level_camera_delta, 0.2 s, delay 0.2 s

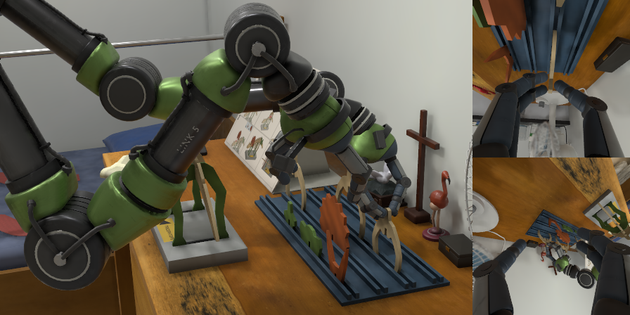R 98 327 856, 9 86 51, -85 -20 49, 79, tips 0 -49 146, 12 47 146, -12 47 146. L 242 479 1107, 14 87 -48, 96 0 28, 9, tips 0 13 144, 12 -14 146, -12 -13 146. Base. Camera 593, -1 32 95, 100 4 0

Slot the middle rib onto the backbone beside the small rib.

R500500500500500500501t500500500i500501500m500501500 L500508500500500500501t500500501i500502501m500501501 B500500500
